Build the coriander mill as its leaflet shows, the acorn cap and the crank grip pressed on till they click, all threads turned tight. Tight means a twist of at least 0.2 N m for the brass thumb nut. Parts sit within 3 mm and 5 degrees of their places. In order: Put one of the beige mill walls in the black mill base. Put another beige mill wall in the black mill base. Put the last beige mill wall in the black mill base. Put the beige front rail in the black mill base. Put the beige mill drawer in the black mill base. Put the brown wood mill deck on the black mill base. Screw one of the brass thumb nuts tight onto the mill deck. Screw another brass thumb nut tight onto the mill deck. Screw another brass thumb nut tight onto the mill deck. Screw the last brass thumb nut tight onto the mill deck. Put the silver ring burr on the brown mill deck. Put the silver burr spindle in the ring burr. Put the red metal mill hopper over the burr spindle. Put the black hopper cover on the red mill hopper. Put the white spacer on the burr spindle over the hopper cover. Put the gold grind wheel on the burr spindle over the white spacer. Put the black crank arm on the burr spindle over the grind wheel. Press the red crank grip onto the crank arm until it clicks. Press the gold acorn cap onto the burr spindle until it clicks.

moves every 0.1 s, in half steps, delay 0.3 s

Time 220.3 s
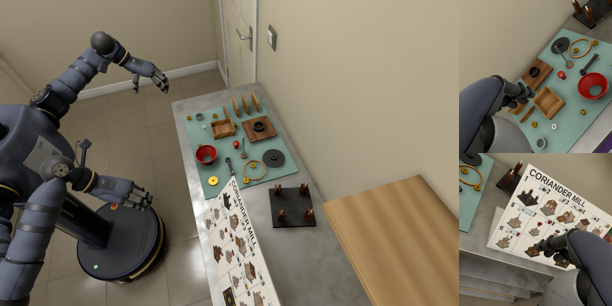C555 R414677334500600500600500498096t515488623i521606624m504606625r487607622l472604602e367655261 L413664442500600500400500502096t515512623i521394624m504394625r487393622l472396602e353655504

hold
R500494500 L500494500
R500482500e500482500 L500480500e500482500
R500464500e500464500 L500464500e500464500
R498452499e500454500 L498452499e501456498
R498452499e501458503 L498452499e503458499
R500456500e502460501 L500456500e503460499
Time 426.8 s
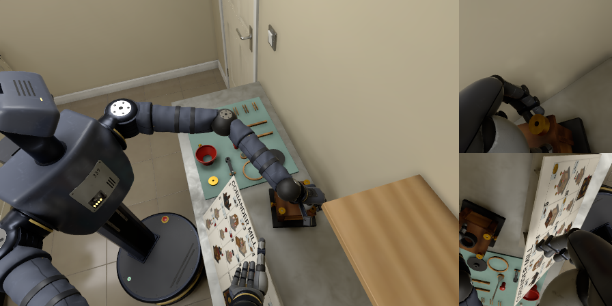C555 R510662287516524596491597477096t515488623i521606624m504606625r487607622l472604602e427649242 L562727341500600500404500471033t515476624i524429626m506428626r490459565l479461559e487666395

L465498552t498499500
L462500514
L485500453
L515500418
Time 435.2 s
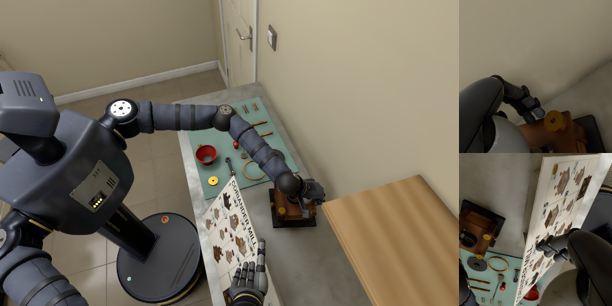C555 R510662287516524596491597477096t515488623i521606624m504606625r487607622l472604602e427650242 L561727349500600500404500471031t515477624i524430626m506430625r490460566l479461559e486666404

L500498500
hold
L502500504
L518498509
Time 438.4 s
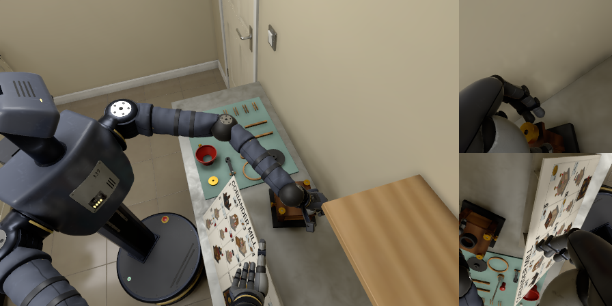C555 R510662286516524596491597477096t515488623i521606624m504606625r487607622l472604602e427649242 L564727338500600500404500472031t515476624i524430626m506430625r490460566l479461559e486666392

L461500515
L483502454
L517500419
L533500444
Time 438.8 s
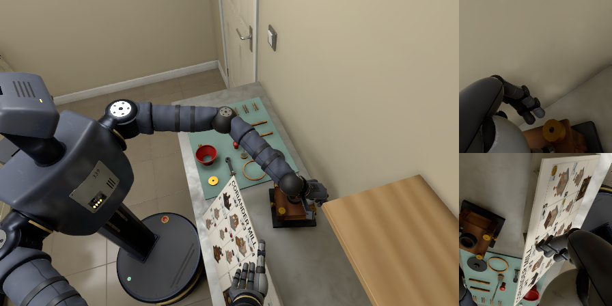C555 R510662287516524596491597477096t515488623i521606624m504606625r487607622l472604602e427650242 L563727349500600500404500472032t515477625i524430626m506430625r490460566l479461559e486665402

L535500497
L515498549
L486498570
L466500554e497492573
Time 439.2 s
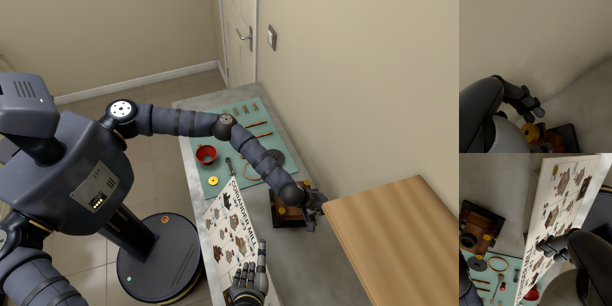C555 R510662286516524596491597477096t515488623i521606624m504606625r487607622l472604602e427650242 L564727338500600500404500472031t515476624i524430626m506430625r490460566l479461559e487666392

L462500516
L484500455
L515502418
L533500444
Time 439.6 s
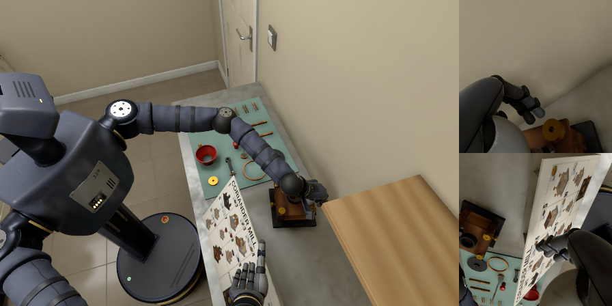C555 R510662287516524596491597477096t515488623i521606624m504606625r487607622l472604602e427650242 L563727349500600500404500472032t515477625i524430626m506430625r490460566l479461559e486665402

L535500497
L515498549
L487498569
L467500553e496494570
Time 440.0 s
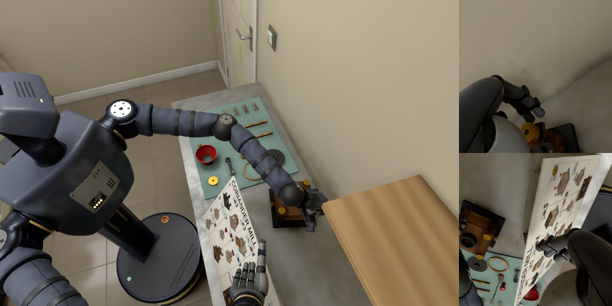C555 R510662286516524596491597477096t515488623i521606624m504606625r487607622l472604602e428650242 L564727338500600500404500472031t515476624i524430626m506430625r490460566l479461559e487666392

L461502515e496490545
L484500455e502498474
L512500419
L514500433
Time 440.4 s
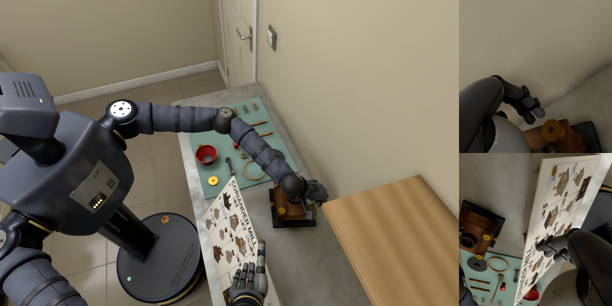C555 R510662287516524596491597477096t515488623i521606624m504606625r487607622l472604602e427649242 L563727349500600500404500472032t515477625i524430626m506430625r490460566l479461559e486665402

hold
L498498499m500502500
hold
hold
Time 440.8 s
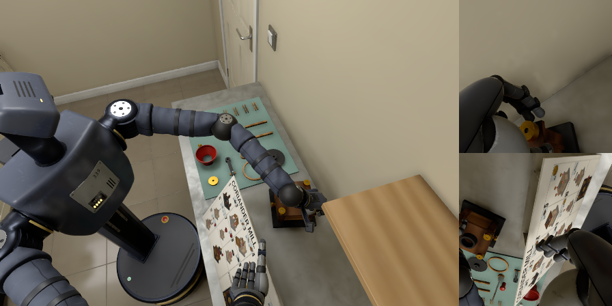C555 R510662286516524596491597477096t515488623i521606624m504606625r487607622l472604602e428649242 L563727338500600500404500472032t515476624i524430626m506429625r490460566l479461559e487665392

hold
L520500510
L532500527500498500500
L515500549
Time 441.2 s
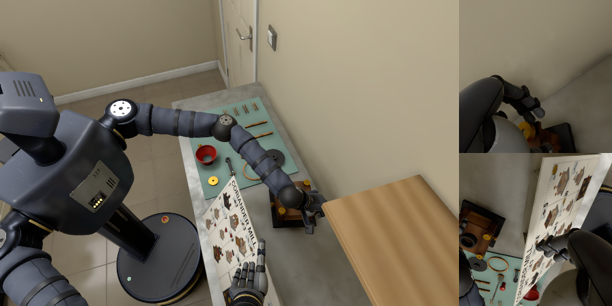C555 R510662287516524596491597477096t515488623i521606624m504606625r487607622l472604602e427650242 L563727338500600500404500472031t515476624i524430626m506430626r490460566l479461559e487665392

L488500564
L468500551
L459500517t496495499
L483500457t499499500e504496472
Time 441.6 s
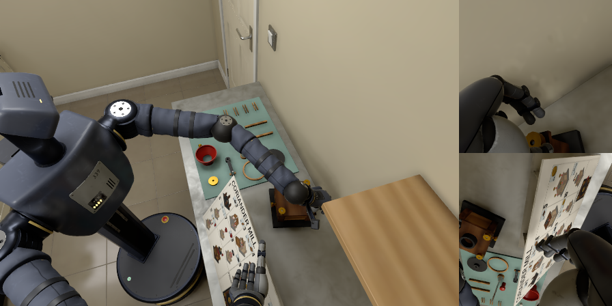C555 R510662286516524596491597477096t515488623i521606624m504606625r487607622l472604602e427650242 L566727342500600500404500471032t518477625i524430626m506430625r490460566l479461559e487666393

L515500421
L534500443t501500500
L534500496
L515498549
